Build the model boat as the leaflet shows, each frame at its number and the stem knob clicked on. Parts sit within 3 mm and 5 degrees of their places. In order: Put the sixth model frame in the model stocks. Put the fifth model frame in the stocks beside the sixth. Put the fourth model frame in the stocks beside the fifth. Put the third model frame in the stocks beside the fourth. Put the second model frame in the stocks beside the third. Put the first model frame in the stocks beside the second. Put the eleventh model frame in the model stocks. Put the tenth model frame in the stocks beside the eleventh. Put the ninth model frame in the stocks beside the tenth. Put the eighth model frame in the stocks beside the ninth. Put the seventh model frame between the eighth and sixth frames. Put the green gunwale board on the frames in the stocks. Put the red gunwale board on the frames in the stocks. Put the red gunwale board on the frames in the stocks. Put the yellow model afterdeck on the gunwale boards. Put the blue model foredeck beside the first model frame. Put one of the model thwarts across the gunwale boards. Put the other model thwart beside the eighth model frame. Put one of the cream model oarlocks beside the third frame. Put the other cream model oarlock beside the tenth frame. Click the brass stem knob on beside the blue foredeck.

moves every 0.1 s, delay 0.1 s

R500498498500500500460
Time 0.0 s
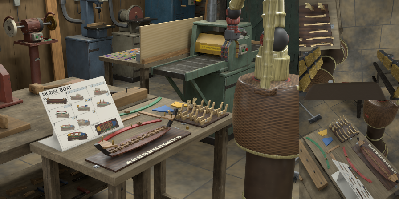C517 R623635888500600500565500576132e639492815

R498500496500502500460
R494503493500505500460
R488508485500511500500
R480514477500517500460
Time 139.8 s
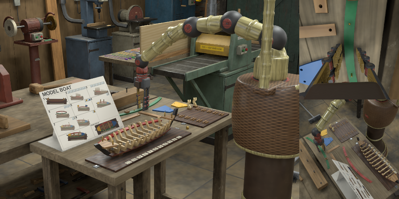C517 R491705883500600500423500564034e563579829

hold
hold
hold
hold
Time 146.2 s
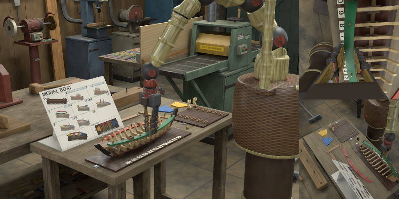C517 R503684727500600500423500564023e565530742

hold
R501498500500500500515
hold
hold
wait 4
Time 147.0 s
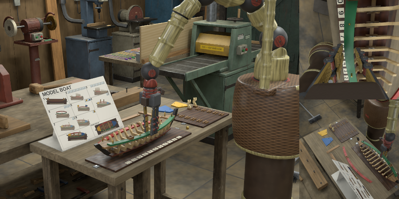C517 R503684727500600500423500564035e565530742

hold
R502495500
R502489500
R501482502500500500504
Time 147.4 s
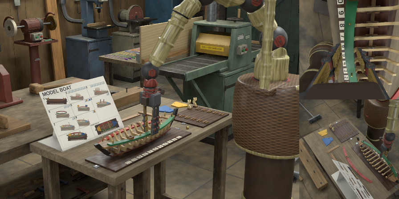C517 R503683727500600500423500564039e565530742

R499477504
R493478512
R485483524
R478492535500499500500
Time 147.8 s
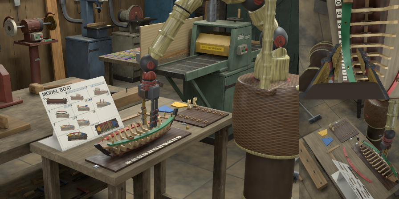C517 R501674731500600500423500564042e568525744

R474499541
R471503544
R471505544501499500500
R472507543
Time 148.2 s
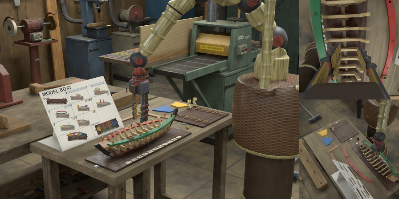C517 R488675749500600500423500563043e562528754

R473509543500499501500
R473511543500499501500
R473514543501499501500
R474519541501499501500
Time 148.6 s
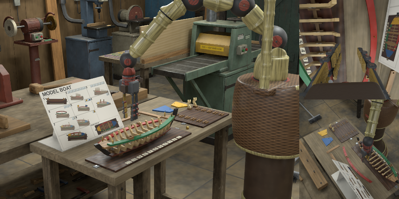C517 R476680767501600500422501562043e555538765

R475524538
R480529532500499501500
R486533522
R494530512
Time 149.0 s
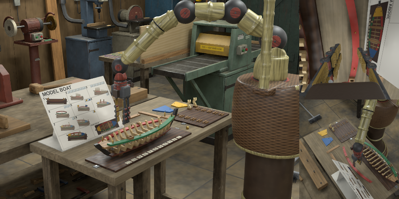C517 R466692783501600499421501561043e548553774

R498521504
R501511500
hold
R502499500
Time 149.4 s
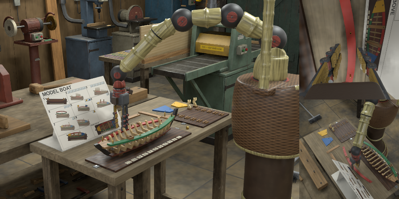C517 R464701785500600500421500561043e546563776

hold
hold
R499499501
R497500502500499501500
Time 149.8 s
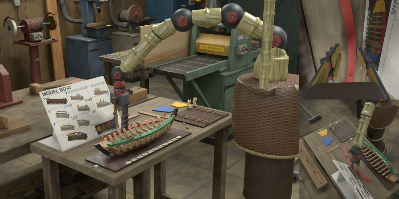C517 R464701785500600500421500561043e546563776

R497504502
R498508501
R500509501
R501506500
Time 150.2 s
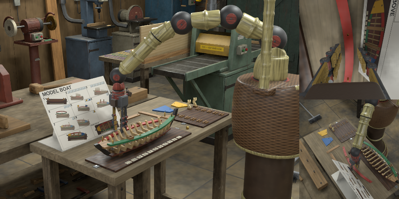C517 R463704786500600500420500560042e545567776

hold
R502500500
R501498501500500500472
hold
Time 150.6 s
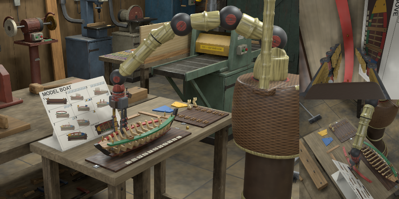C517 R463705786499600500420500560042e544568776

hold
hold
hold
hold
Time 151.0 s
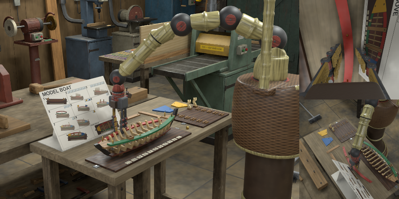C517 R462705786500600500420500560038e544569776

hold
hold
hold
hold
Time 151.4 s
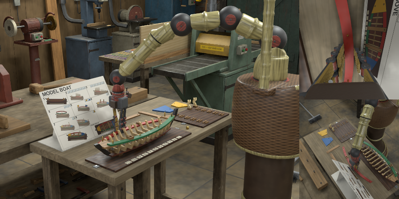C517 R462705786500600500420500560024e544569776

R502497500
R502492500
R502485499
R502474498
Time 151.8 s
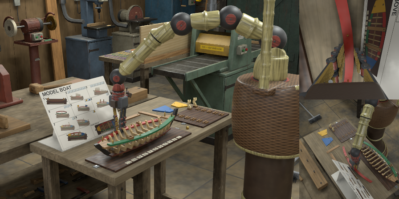C517 R462704786499600500420499560024e545568776

R503467495
R505462485
R509462473
R510465463
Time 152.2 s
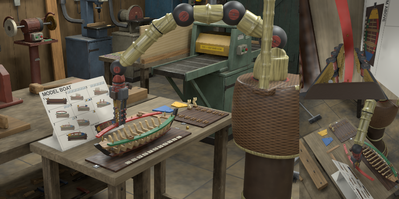C517 R464691781499600500420499560024e547557774

R511469457
R512473455
R512475455
R512479456
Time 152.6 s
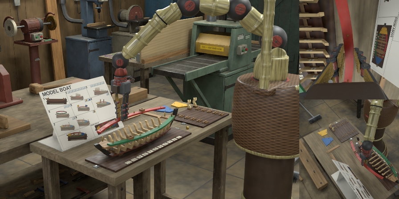C517 R468678763499600500420499560024e551544764

R512484459
R510492468
R507501478
R504507489
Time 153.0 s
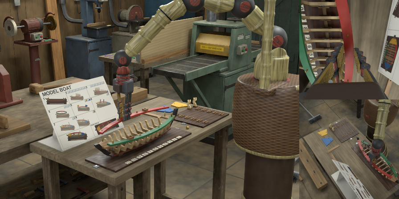C517 R472674747499600500420499560024e554538755

R502509497
R501505500
hold
R502497500
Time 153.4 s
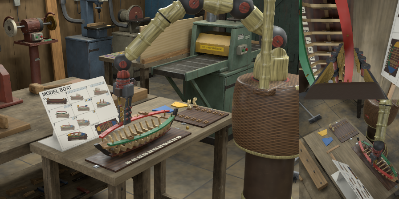C517 R472678745500600500420500560024e553541754

hold
hold
hold
R501499500
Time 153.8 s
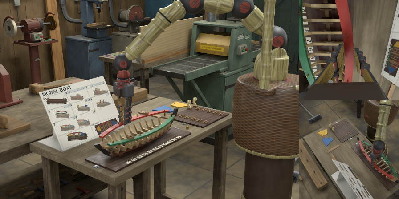C517 R472677745500600500420500560024e554540753

R501501500
R502502500
R502503500
R502503500
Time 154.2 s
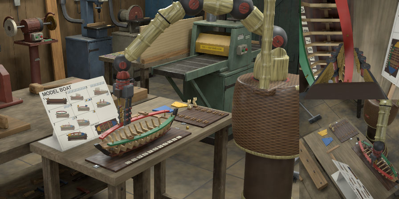C517 R472679745500600500420500560024e553542753

R502504500
R502504500
R502504500
R501503500
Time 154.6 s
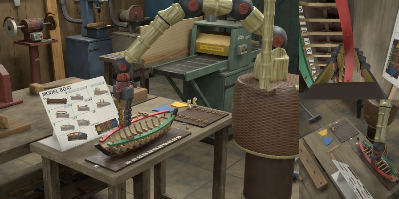C517 R472681745500600500420500560024e552543753

R501502500
R501502500
R501504500
hold
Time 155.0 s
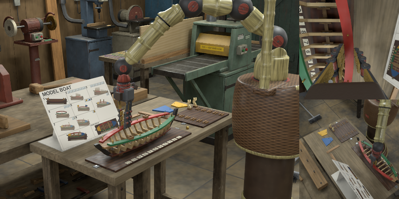C517 R472683745499600499420500560024e552544753

R502499500
R502497500
hold
hold
hold
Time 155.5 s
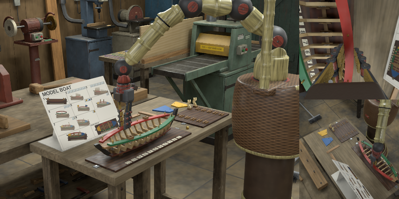C517 R472683745500600500420500560024e552545753

hold
R502497500
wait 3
R501498501500500500514
hold
R502497500
R502497500
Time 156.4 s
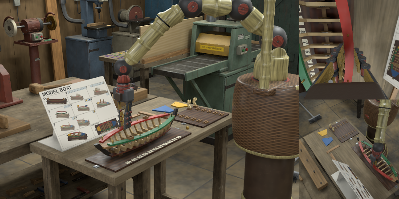C517 R472683745500600500420500560024e552545753

hold
hold
hold
hold
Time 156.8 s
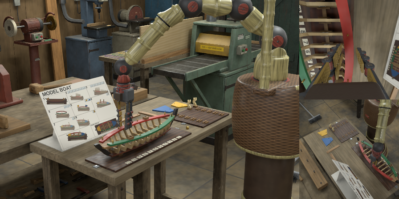C517 R472683745500600500420500560038e552544753

R502495500
R502488500
R503482502500500500540
R504478505500502500540
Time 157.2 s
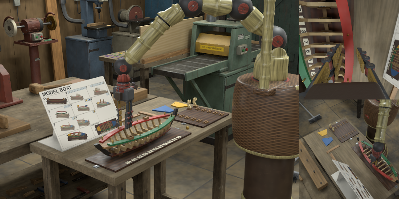C517 R472681745500600500420500560038e553543753

R509480515500505500540
R515484529500509500540
R522490541500513500540
R524494548500515500537
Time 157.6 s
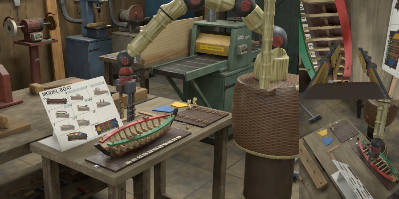C517 R475674751500600500425500566047e556536757

R526498549500516500500
R526501549500516500500
R525502549500516499500
R525503549500516499500
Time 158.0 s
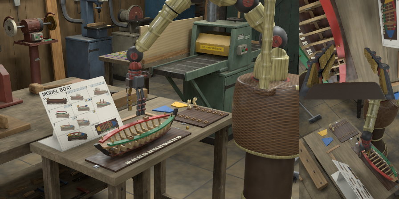C517 R486673772499600499442500581082e561529769

R525503549501516500500
R526504549501516500500
R526504549501515500500
R525505550501515500500
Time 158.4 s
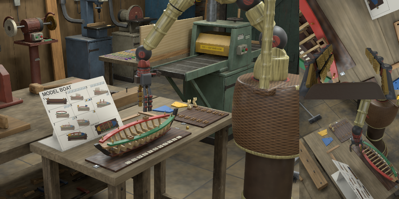C517 R496676794499600499463500593084e565527780

R526506549500516499500
R525505549500516499500
R525505549501516500500
R526505549501516500500
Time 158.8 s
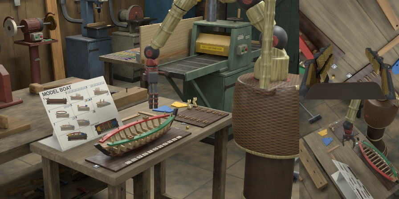C517 R507679815500600499486501599084e569528793

R526505549501516500500
R525505549501516500500
R525505549501515500500
R525505549500515500500
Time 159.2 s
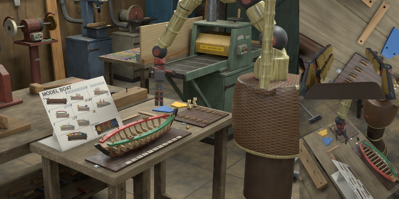C517 R517682836499600499510501599084e574529806

R525505549500516500500
R525506549501516499500
R525506549501516499500
R525506549501516500500
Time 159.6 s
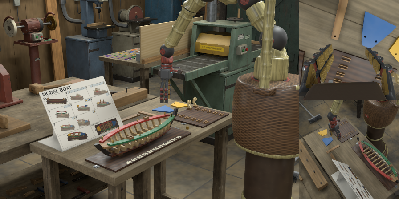C517 R528685858500600499533501594084e580533818

R525508548501516500500
R525509548501515500500
R525511548501515500500
R524513547501515500500
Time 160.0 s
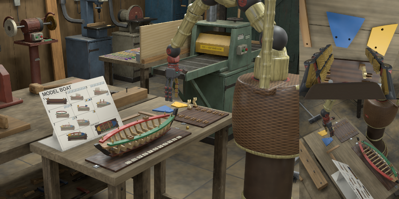C517 R538689879499600499555501584084e586539831

R521516542501514500500
R517519534501511500500
R512519521501507500500
R506516508
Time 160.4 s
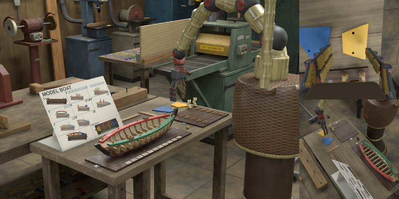C517 R547696897499600499570501571084e591549842

R501510500501501500500
hold
hold
hold
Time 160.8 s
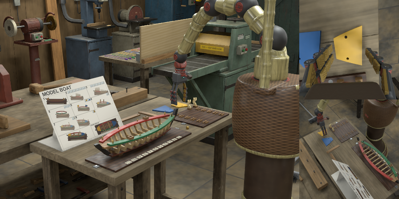C517 R549702900499600499573501569084e591553844

hold
hold
hold
R499499498
hold
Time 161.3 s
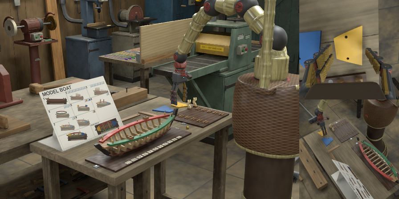C517 R549702900499600500573501569084e591553844

hold
hold
R499502501500499500500
R498506503501498500500
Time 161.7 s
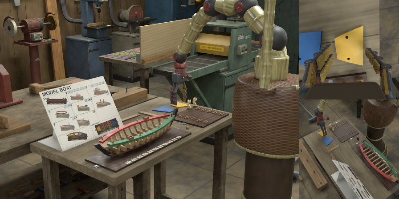C517 R548702900499600500573501569084e591553844

R498508502501498500500
R499507500500499500500
R501504498
hold
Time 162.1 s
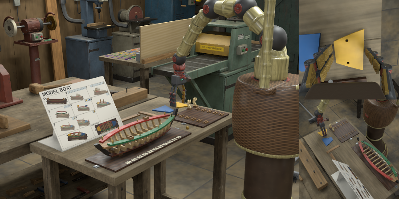C517 R547706901500600500571500570084e590557845

hold
R500497499500500500481
hold
hold
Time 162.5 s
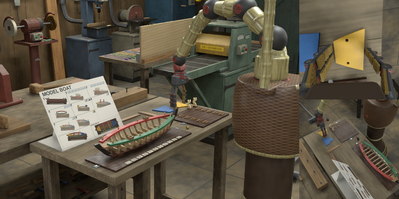C517 R548706900500600500571500570084e590557845

R501499499
hold
hold
hold
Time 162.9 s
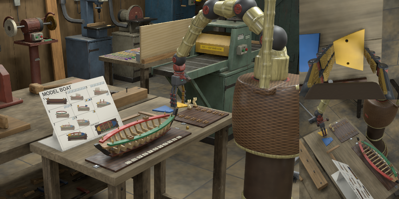C517 R547706901500600500571500570075e590557845

hold
R501497499
R501492499
R500485498
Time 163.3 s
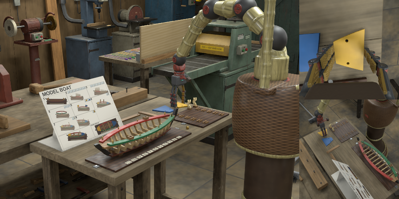C517 R548706900500600500571500570074e590557845

R497479491
R493476481
R487476468
R481478458500499499500
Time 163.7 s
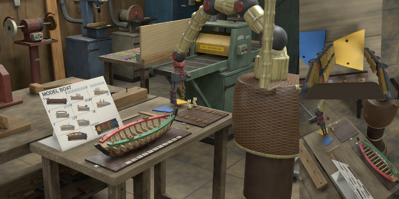C517 R546699897499600500571500570074e590550841

R479481452
R479484450500499500500
R479486450
R480487450499499500500
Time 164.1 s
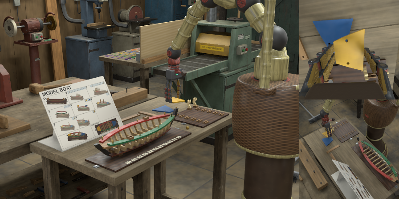C517 R537691878500600501570499571074e584540830

R480488450
R479489451
R478489451
R479490450499499500500
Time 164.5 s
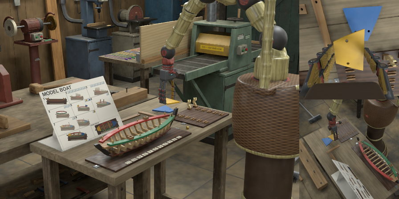C517 R527686856500600501570499572074e579533817

R480490450
R481491450499499501500
R480490451499499501500
R479490451
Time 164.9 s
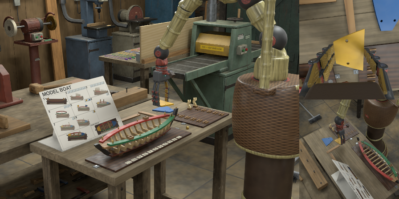C517 R518683835500600501569499573074e574529804

R479490451499499500500
R479490451
R479489451
R480489450
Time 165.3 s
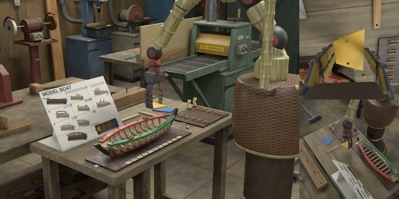C517 R508679813500600501568499573074e570527791

R480490450499499500500
R479490451
R478490451499499501500
R479490451
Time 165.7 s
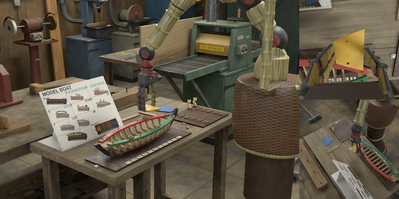C517 R498676791501600501567499574074e566526779

R480490451
R480489451500499500500
R479490451
R479490451
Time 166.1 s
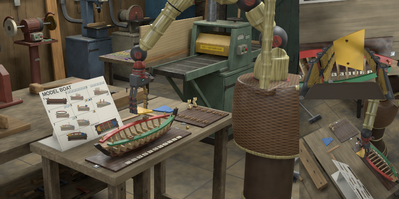C517 R489672770500600501566499575074e563527767

R479490451499499501500
R480490451
R480490451
R480491450499499500500
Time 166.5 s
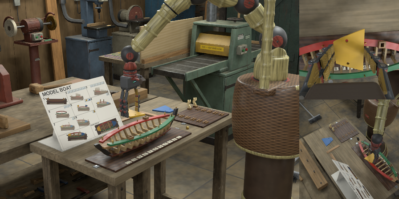C517 R479669748500600501565499576074e559531755

R479492450
R479494450
R479495450
R480498451500499501500
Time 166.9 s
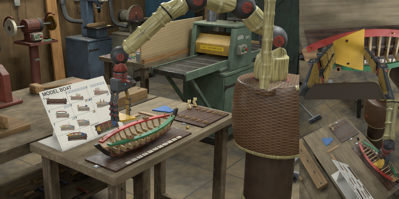C517 R469666727501600500565499576074e555538744

R480503451
R482508453499499501500
R486516464
R490521476
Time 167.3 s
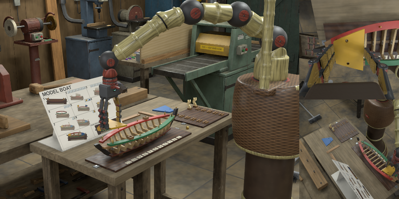C517 R459668705501600501564499577074e550552733

R496520488
R500514497
R502506501
hold
